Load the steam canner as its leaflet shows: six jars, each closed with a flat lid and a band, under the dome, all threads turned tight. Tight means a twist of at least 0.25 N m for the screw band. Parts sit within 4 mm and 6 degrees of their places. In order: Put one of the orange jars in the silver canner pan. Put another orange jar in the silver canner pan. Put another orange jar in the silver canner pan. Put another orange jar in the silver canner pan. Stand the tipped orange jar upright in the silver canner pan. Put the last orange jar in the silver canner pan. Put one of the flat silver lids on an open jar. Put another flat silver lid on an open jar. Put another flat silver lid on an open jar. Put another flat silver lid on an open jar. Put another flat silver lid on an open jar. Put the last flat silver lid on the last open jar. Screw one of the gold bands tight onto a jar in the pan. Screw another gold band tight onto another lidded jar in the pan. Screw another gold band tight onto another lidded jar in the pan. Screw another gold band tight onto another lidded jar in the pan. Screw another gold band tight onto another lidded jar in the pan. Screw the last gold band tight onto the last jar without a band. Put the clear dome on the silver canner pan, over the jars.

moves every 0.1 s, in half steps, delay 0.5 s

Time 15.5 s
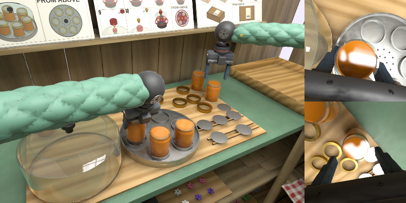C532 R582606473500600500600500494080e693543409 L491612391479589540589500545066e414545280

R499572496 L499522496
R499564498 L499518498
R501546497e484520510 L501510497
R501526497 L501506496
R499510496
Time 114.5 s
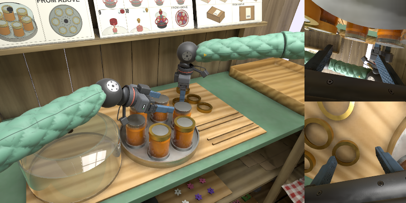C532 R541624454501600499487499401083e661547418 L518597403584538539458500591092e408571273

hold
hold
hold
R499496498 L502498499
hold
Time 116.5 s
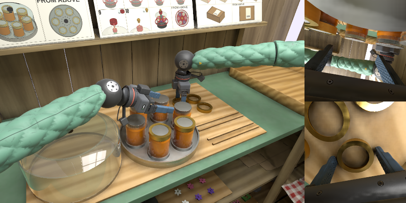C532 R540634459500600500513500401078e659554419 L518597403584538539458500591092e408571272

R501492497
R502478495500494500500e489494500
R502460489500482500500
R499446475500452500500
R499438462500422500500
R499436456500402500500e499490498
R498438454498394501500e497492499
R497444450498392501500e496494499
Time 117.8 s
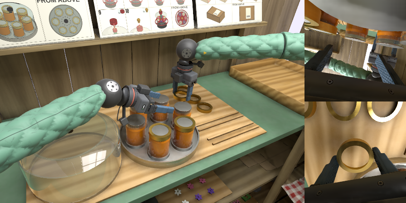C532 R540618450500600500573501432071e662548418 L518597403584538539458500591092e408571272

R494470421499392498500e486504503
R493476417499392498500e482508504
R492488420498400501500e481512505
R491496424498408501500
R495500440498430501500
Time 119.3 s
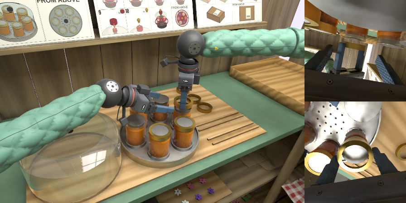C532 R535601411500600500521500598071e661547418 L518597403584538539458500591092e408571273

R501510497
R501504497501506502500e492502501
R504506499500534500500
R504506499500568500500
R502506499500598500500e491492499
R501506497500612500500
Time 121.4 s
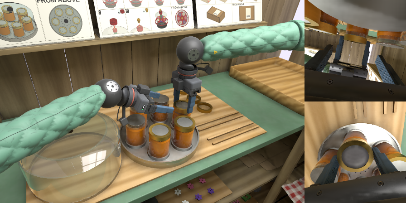C532 R535606411500600500543500410071e661536415 L518597403584538539458500591092e408572273

R504504499500620500500e482474492
R504504499500618500500
R504504499500616500500
R504504499500620500500e481474490
R504504499500618500500
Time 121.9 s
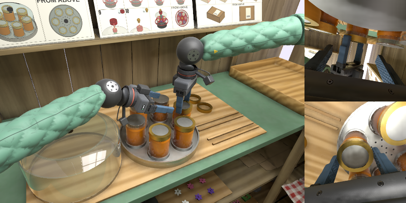C532 R535606411500600500453500412071e660528413 L518597403584538539458500591092e408572273

R504504499500618500500
R504504499500618500500e476468487
R504504499500614500500
R504502499500598500500
R504488499500560500500
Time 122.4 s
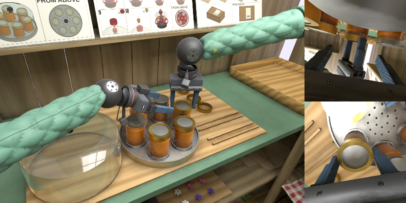C532 R535607411500600500400500507071e658520409 L518597403584538539458500591092e408572273

R504470499500520500500
R502440499500470500500
R501418497500432500500
R501414497501406502500e510512505
R502424499501390502500e508520510
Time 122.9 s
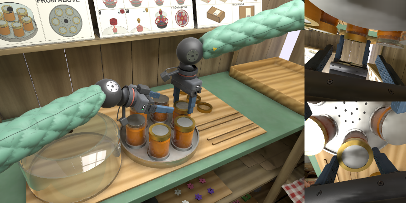C532 R535607411500600500451500587071e655510405 L518597403584538539458500591092e408572273

R502446499500384500500e504532518
R502466499500382500500e499540522 L504498501
R502484499500386500500e497544522 L517502505
R502492499500384500500e496548525 L531504510
R502494499498384501500e494546524 L547506517
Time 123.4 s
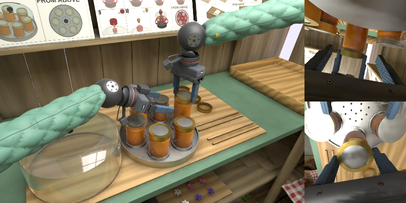C532 R535595411500600500433500574071e659509403 L518597403584538539458500591092e408571272

R504496499498382501500 L558506524
R503496497499382503500e494544519 L560504525e519500559
R503496497501382502500 L555500522e523500556
R501496497500384500500 L543496518e518502544
R501496497500384500500 L533496514e515502535
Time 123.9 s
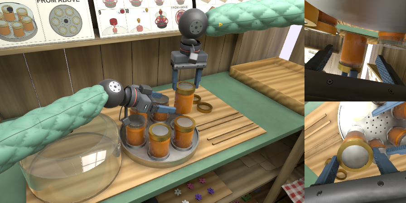C532 R535586411501600500402501481071e661517407 L520597404584538539458500591092e409571275

R501496497500390500500 L524498508e512504527
R502494499500404500500 L515498505501500497464e510510522
R501494497500438500500 L510496503e505514513
L504498499500500500500e503514509
hold
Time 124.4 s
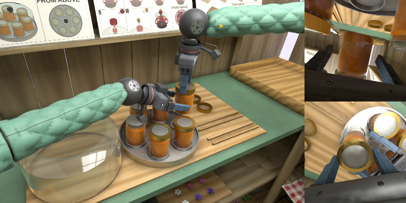C532 R535586411500600500477500403071e662525411 L534599410584538539458500591092e413569286

R501494497500500500500
hold
R501496497500506500500
R502496499500540500500
R502496499500580500500
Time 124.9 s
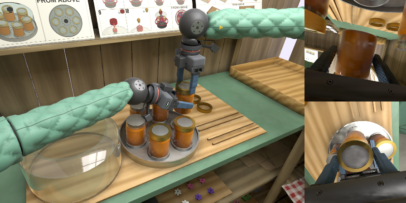C532 R535586411500600500543500410071e662531413 L537599412584537539458500591067e415568290

R502494499500604500500e489478493
R501494497500616500500
R501494497500616500500e488472490
R499496498500620500500
R502494499500620500500e488470490
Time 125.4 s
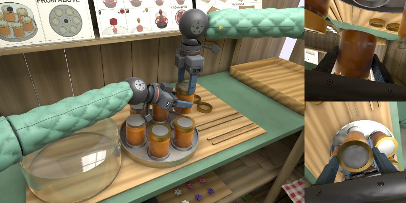C532 R535586411500600500526500403071e662530413 L537599412584537539458500591066e415568290

R502494499500620500500
R502494499500616500500e487470488
R501496497500616500500
R501494497502618499500e484466485
R501494497502618499500
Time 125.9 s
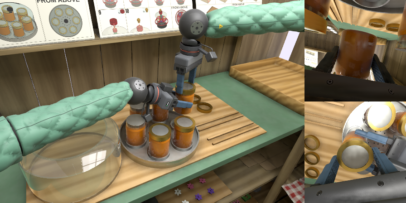C532 R535586411500600500430500428071e662523410 L537599411584537539458500591066e415568290

R502494499500616500500e481464483
R502496499501614502500
R502496499501598502500
R502496499500574500500
R502496499500550500500
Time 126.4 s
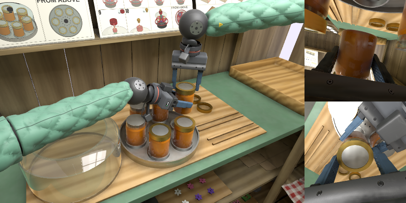C532 R535586411500600500403500524071e661513405 L537599412584537539458500591066e415568290

R502498499502532499500
R502496499503520501500
hold
hold
hold
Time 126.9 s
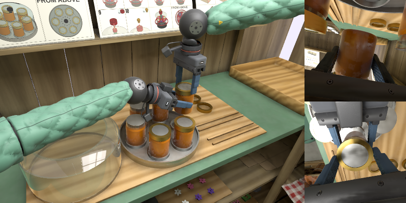C532 R536586411500600499450501587072e659503400 L537599411585537537460500592067e415569290

L502496499500496500525
hold
hold
R501496497500500500500
L486496490
L458492479
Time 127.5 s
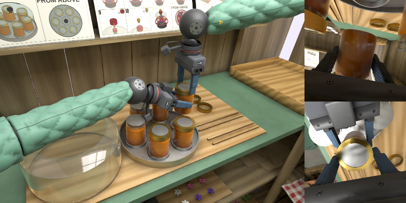C532 R536586411500600500459500591071e659502399 L537599411585537538459500591066e415569290

R501512497499500503500e488512509 L434490467
R501542497498500505500 L422488461
R502568499498500505500 L432490465
R504578501 L453492477
R504566501 L478496487
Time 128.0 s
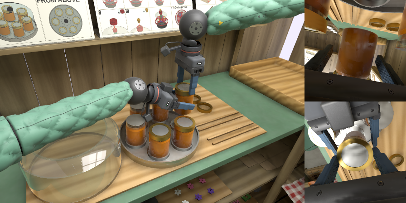C532 R536587411500600500460500592071e659502399 L536599411584537539458500591091e414568289

R504542499 L494496496
R503520497
R503508497 L503496497
R502504499501500502512
R502500499
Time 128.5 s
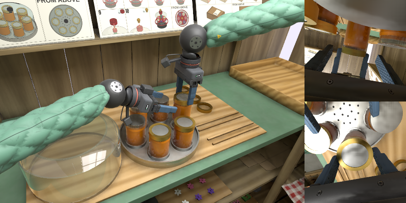C532 R535599411497600499460500592071e658507403 L520597403584537539458500591091e408572274

hold
hold
R504488499 L495498504500498500500
R504472501500498500500 L484498510500496500500e503504508
R512468510500486500500 L466496519500492500500e501504502
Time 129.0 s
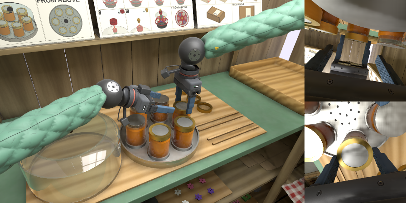C532 R535607411497600499460500592071e657510405 L519597403584537539458500591091e408572272

R527482526499468498500 L449494529500488500500e499504498
R541506542499442498500 L437498536500486500500e499506496
R548522555500418500500 L437496538501488502500
R550534556500404500500e533566526 L450496531501490502500
R550538554502398499500e530562523 L465496521500492500500
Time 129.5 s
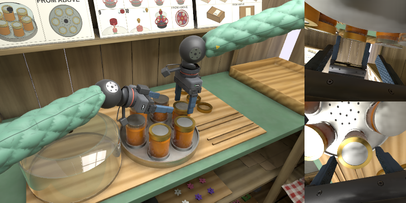C532 R536606411497600499460499592083e658509404 L518597403584537540457500590091e408572272

R549538552502394499500e527564522 L478496510500494500500
R546536551502394499500e527562520
R545538552503396501500e523560517
R545540552503396501500e524558514
R546538549503396501500e521552511
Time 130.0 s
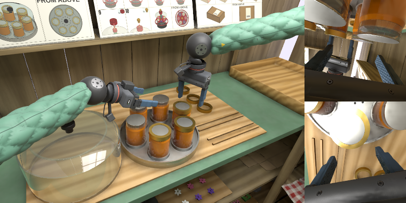C532 R545607422498600497418500557083e668519407 L503597412579537548448500585091e407571270

R545536552503394501500e521548510
R543534548501396502500
R540530545501406502500
R533524539503422501500
R522514526502444499500
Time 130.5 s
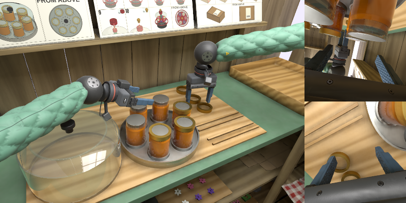C532 R556617436500600498405500468083e677533411 L500597414578537550446500584091e407571270

R514506514500466500500e493510505
Re489504504
hold
hold
hold
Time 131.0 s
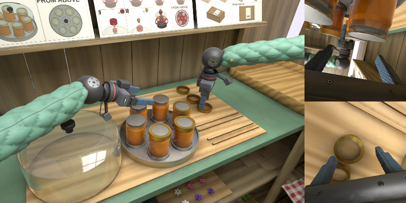C532 R567626448500600500463500407083e686544412 L500597414578537550446500584091e407571270

hold
R501516497502500499500
R501534496
R501532496
R499516498501500502475
hold
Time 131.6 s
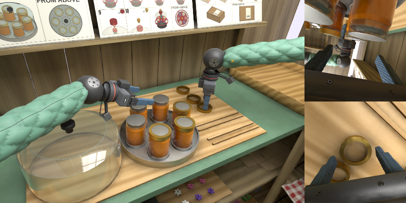C532 R569628450500600499477499403083e687544411 L500597414578537550446500584091e407571270

hold
hold
hold
hold
hold
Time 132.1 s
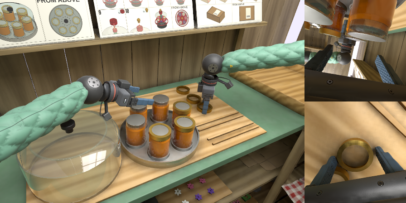C532 R568633450500600500477500403083e686547412 L500597414578537550446500584091e407571270

L502498495502496499500
R501492497500498500500 L504498492502490499500
R498478494500496500500 L505498490500484500500
R490460491500488500500 L507496489501484502500
R477444483500460500500 L505496490501486502500
R463436473500430500500e462482507 L504496492500490500500
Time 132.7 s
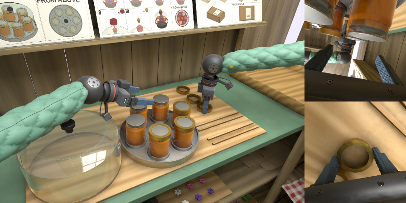C532 R568634450500600500477500403071e686547412 L500597414578537550446500584091e407571270

R452436467500410500500e452480509
R447440466500402500500e448486510 L501498497500498500500
R445444465500396500500e449496512
R445448467500396500500e447500513
R445454467500396500500e443498512
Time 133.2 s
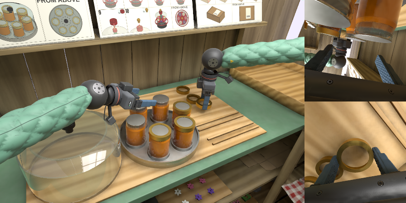C532 R565625448499600500497500400071e685545412 L501597412571537560436500577091e406566266

R441456466500392500500e436500513
R439460467500396500500e435504513
R436466466500396500500e430506513
R434472467500394500500e428508512
R435476468500394500500e428514512
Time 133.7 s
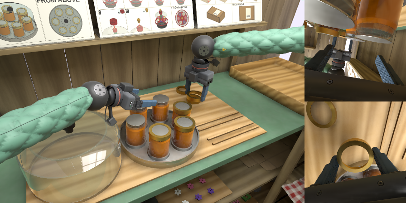C532 R553612440499600500569501428071e676540413 L501597412570537561435500576091e406564265

R431482468498392501500e423518511
R433488469500398500500e422518509
R437494472500404500500e426520508
R442496475500410500500e430522507
R455498482501432502500e446520505
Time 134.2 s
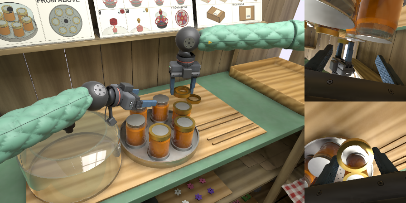C532 R534603431500600500597500524071e662539416 L501597412570537561435500576091e406564265

R472500489501456502500 L504498499
R489498493500476500500
R499496496500492500500
hold
hold
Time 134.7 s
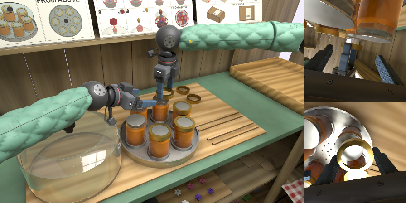C532 R517601424501600499546500589071e645542417 L501597412570537561435500576091e406564265

hold
R502498499
hold
R504498501
hold
hold
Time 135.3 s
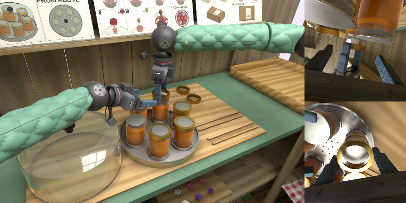C532 R515601423500600499532500595071e641543418 L501597411570537561435500576091e406564265

hold
R502510499
R504520499
R504524499
R504518501
R502512499
R502506499501504502500
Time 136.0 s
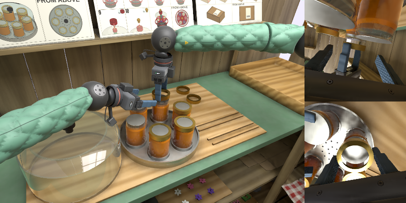C532 R515601424500600500533500595071e641543418 L501597411570537561435500576091e406564265

R501506497501534502500
R502506499500568500500e487496498
R501506497500596500500
R503506497500608500500
R504506499500616500500e486488497
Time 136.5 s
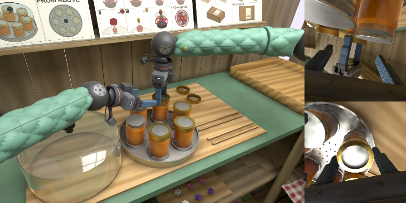C532 R515606424500600500533500595071e642545418 L501597411570537561435500576091e406564265

R502506499500616500500
R502506499500618500500
R504506499500618500500e483486495
R504506499500618500500
R504506499500616500500
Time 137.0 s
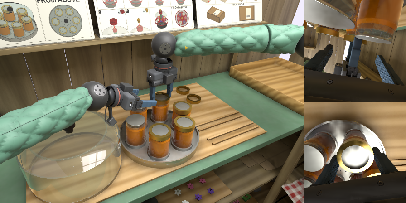C532 R515606424500600500587500550071e641542418 L501597411570537561435500576091e406564265

R504506499500620500500e483482494
R504504499499616498500
R504504499499618498500
R502504499500616500500e480482492
R504504501500620500500
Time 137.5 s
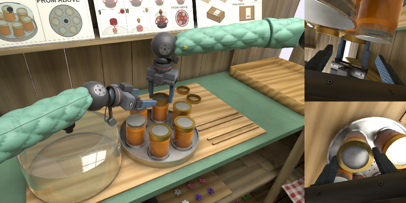C532 R515606424500600500592500461071e641536416 L501597411570537561435500576091e406564265

R504504501500620500500e477476489
R504504501500620500500
R504504501500616500500
R504504501500616500500e474476488
R504504499500618500500
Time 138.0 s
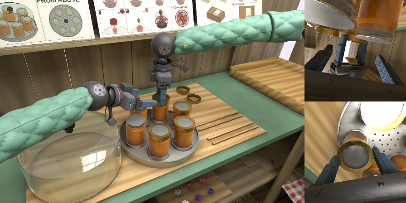C532 R515607424500600500503500400071e639529413 L501597411570537561435500576091e406564265

R504504499500618500500e470470483
R504504499500620500500
R504504499500618500500
R504504499500618500500e467468480
R504504499500616500500
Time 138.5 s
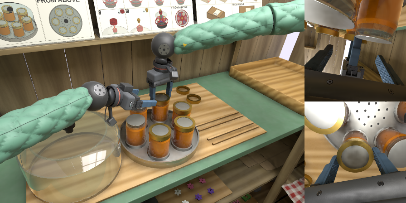C532 R515607424500600500415500447071e637520410 L501597412570537561435500576091e406564265

R504504499500616500500
R504504499500610500500
R504500499500598500500e461470474
R504488499500564500500
R504468499500520500500
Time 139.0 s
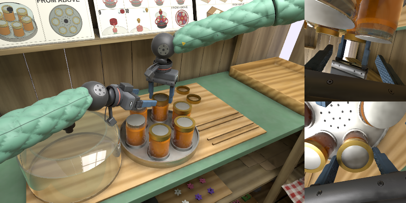C532 R515607424500600500412500547071e633509404 L501597411570537561435500576091e406564265

R504440499500470500500
R504420501500432500500
R504414499500404500500
R502422499501390502500
R500444500501384502500
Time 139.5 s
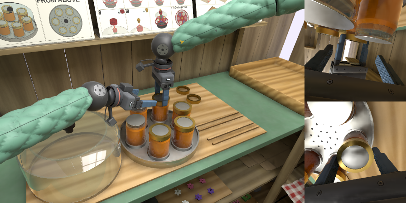C532 R515607424500600500468500595071e628498396 L501597412570537561435500576091e406564265

R502468499500384500500e505548530 L504498501
R502484499500384500500e498550530 L514502510
R502492499498382501500e498552530 L526504518
R502494499498382501500e496554531 L539506530498500501500
R503496497500386500500 L545506537
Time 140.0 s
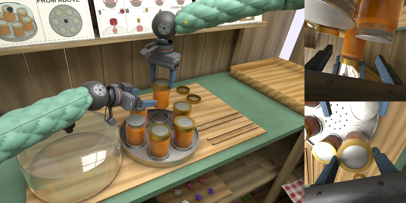C532 R515589424500600500414500550071e635500399 L501597411570537561435500576091e406564265

R503494497501382502500 L550504537
R501496497500382500500e492550524 L547500534
R501496497500382500500 L538496529
R501494496500382500500e490544519 L529496521
R504496499498390501500 L522498513
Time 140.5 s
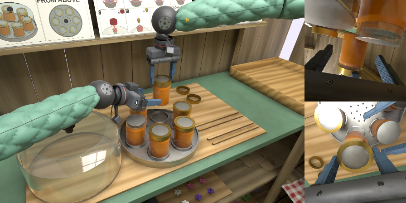C532 R515586424500600499408500460071e639510405 L505598415570537561435500576091e408563271

R504494499498404501500 L514498510500500500464
R504496499500440500500 L508496505
R501496497500476500500
hold
hold
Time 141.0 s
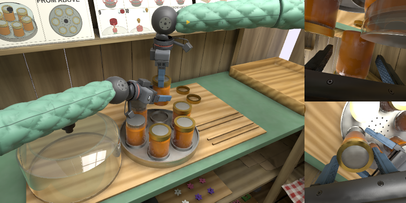C532 R515586424500600500499500400071e641520410 L515599424570538560435500576091e412560282

L504498499
R504494499500508500500e487502500
R504494499500540500500e486492497
R502494499500578500500
R502494499500604500500e484480491
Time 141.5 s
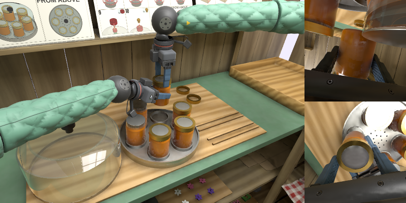C532 R515587424500600500534500406071e641525412 L516599425570537560435501576066e413560284

R502494499500614500500
R504492499501620502500e486472486
R504494499501618502500e482472485
R504492499500616500500
R502492499500618500500e477470483
R502494499500620500500e475466479
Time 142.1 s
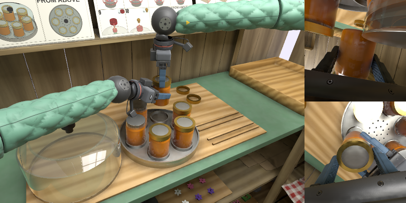C532 R515587424501600500498500400071e640521410 L516599425571537560435501576066e413560284

R504494499500618500500
R504492499500620500500
R504492499500624500500e470462475
R504492499500622500500e466458470
R504492499502616499500
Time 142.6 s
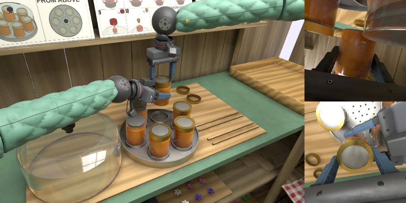C532 R515587424500600500407500462071e639511405 L516599425571537560435501576066e413560284

R502496499502594499500
R502494499500572500500
R504496501501546502500
R504498501501532502500
R504496501500518500500
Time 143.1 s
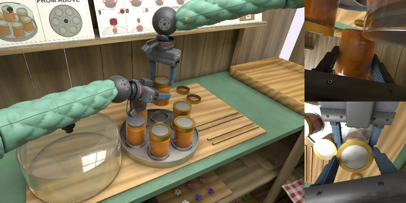C532 R515587424500600499422500563072e636498397 L517599425571537559436501577067e413561284

R502496499
L502492499503496501500
hold
L504494499503496501526
hold
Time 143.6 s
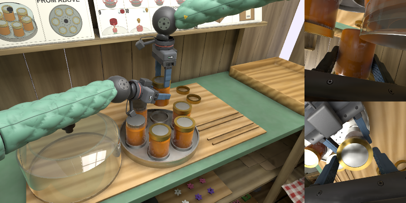C532 R515587424500600500466500594072e633492392 L517600425572538559436501577066e413562285

hold
L501496497
hold
L486494486
L466492466
